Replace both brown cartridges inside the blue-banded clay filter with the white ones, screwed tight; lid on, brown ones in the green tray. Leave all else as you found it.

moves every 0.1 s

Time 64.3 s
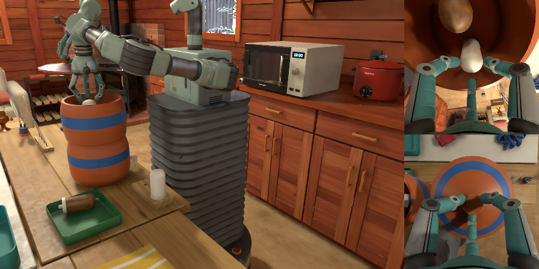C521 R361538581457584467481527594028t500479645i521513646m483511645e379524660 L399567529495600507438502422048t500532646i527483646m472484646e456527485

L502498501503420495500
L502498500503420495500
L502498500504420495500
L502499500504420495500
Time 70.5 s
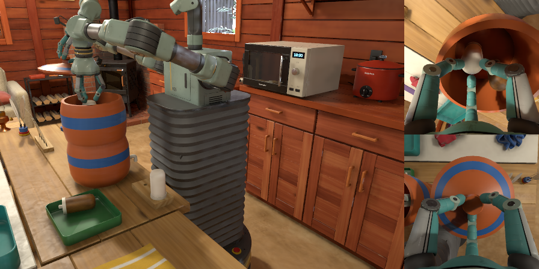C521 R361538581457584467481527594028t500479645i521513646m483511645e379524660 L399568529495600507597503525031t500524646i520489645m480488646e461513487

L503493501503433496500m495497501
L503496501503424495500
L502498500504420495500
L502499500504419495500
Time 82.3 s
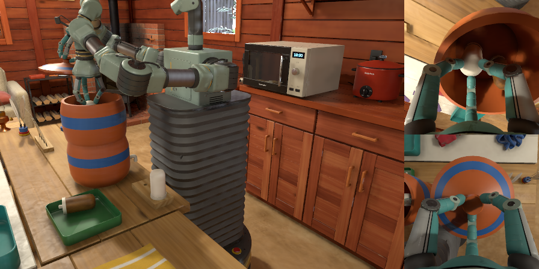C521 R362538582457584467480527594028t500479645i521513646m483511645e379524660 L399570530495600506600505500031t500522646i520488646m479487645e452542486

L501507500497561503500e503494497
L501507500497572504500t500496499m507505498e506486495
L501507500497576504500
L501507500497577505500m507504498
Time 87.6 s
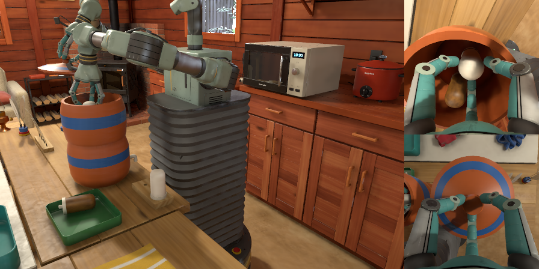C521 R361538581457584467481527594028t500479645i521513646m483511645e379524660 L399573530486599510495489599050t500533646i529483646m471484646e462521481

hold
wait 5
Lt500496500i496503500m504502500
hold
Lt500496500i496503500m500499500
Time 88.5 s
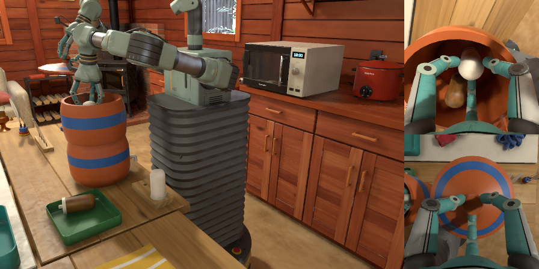C521 R361538581457584467481527594028t500479645i521513646m483511645e379524660 L399573530486599510496489599047t500531646i527484647m472484647e462521481

Lt500496500i499500500m499500500
L501499501t500498500
Lt500488496i483509493m518510493
Lt500476489i468519482m533519482
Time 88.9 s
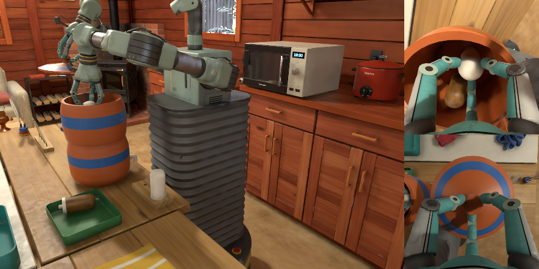C521 R361538581457584467480527594028t500479645i521513646m483511645e379524660 L399573530486599510496489599041t500526646i524486646m473485646e462521481

L502499500t500468482i460524470m542524470
L502500500500502500500
L502502500500506500500
L502503500500514500500m541522471
L501504500500526500500i462523471
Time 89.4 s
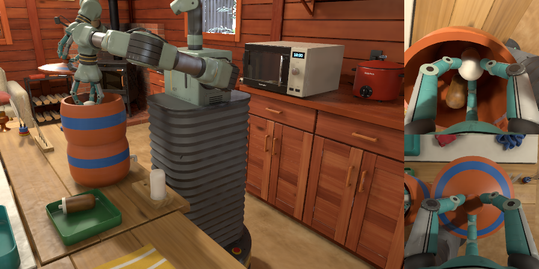C521 R361538581457584467480527594028t500479645i521513646m483511645e379524660 L398573530487598511501489599039t500525645i523485646m473486646e462521481

L501504499500535500500
L501504499500540500500
L502504499501535500500i464525472m543519471
hold
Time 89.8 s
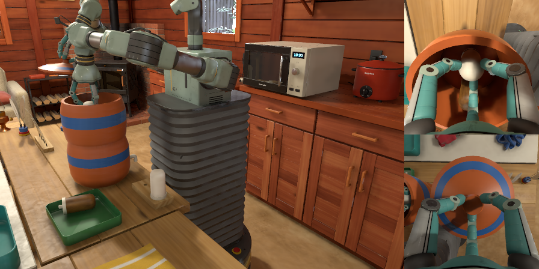C521 R361538582457584467481527594028t500479645i521513646m483511645e379524660 L398573530491598515536489593039t500526645i520483645m470490646e462521481

Li468527474m546515471
L504504499i471529475m549512471
L504504499
L504504499500503500500i472531475m550510471
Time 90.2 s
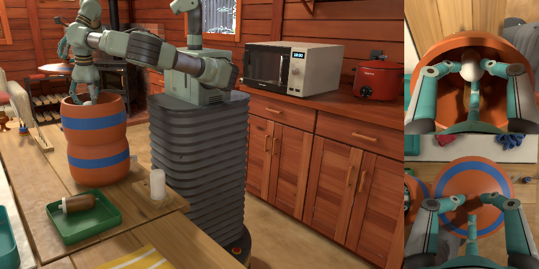C521 R361538582457584467481527594028t500479645i521513646m483511645e379524660 L398573530492598516544489589040t500525645i518482644m469491646e462521481

hold
Lt499470483i472533475m551509470
hold
Lt500484493i483519490m531506488
Lt500500501i499500500m500501500
Lt500501500i501500500m499500500
Lt500502500i502499500m498498500
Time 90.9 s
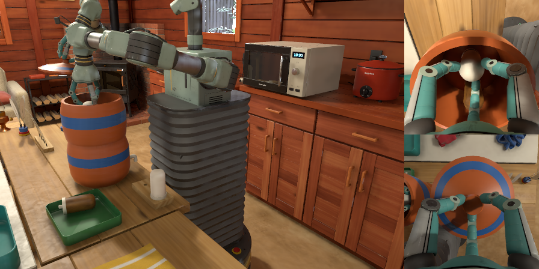C521 R361538581457584467480527594028t500479645i521513646m483511645e379524660 L398573530492598516545489589044t500527646i519480645m467492646e462521481

Lt500502499i502500500m498498500
hold
Lm501500500
hold
L502492500
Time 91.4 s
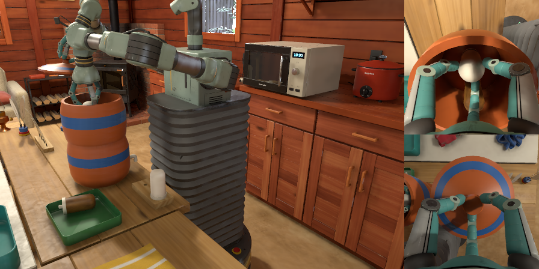C521 R361538581457584467481527594028t500479645i521513646m483511645e379524660 L398574530493598516546489588048t500530645i522479645m466490646e462521481

L502479500i499502499e498492506
L503464499499493498500i498502499
L505454496499481496500t500501500i500501500
L507458493498465494500t500502501i504501502m502497501
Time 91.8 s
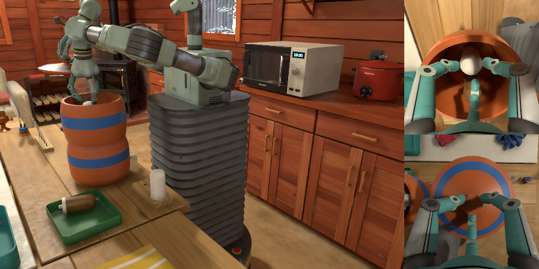C521 R361538581457584467481527594028t500479645i521513646m483511645e379524660 L398568530493599516543489589046t500530645i521480644m467490646e462517483

L510472490498449492500t500503501i506502502m503495501
L511486488497437491500i506502501m503495500
L512495487496431490500
L512497486495428491500m501498500
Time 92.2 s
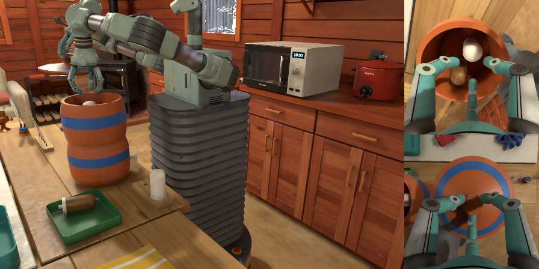C521 R361538582457584467481527594028t500479645i521513646m483511645e379524660 L401560527495599510491489599050t500533646i527482646m470485647e464511485

L512499487495427493500i501501500
L512499487494427495500e500499500
L512499487493427496500
L512498486493427498500
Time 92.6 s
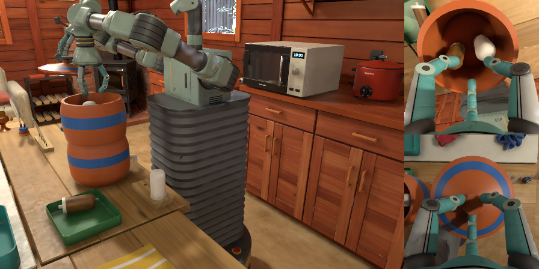C521 R361538581457584467481527594028t500479645i521513646m483511645e379524660 L404560522499600501417499556050t500533646i529483646m470484647e465510484

Rt501523488i458481467m540480463 L512499486492427499500
L512498486492427501500
L512499487491428502500
Rt501523488i458480465m540481464 L511499487491431504500
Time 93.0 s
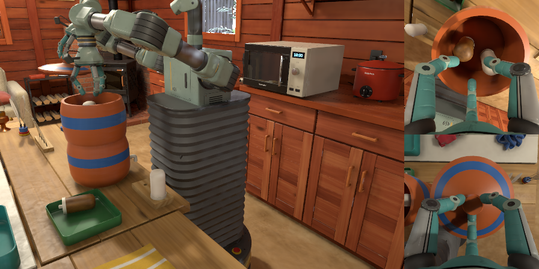C521 R361538581457584467480527594028t500479645i520513646m483511645e379524660 L408560517502600492402500481050t500533646i529483646m470484647e466509484

L511499488491436504500
L510499490492444505500e498504499
L508499491493452505500
L507499494495464504500
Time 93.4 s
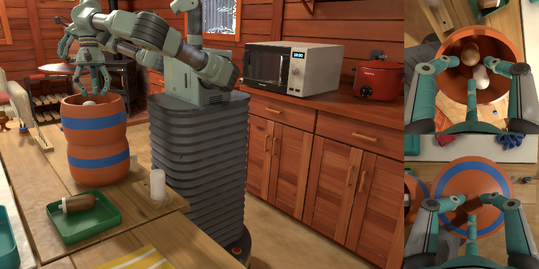C521 R361538581457584467481527594028t500479645i520513646m483511645e379524660 L410560513505599485433492426050t500533646i529483646m470484647e466509483

hold
hold
hold
L502499500500499500500
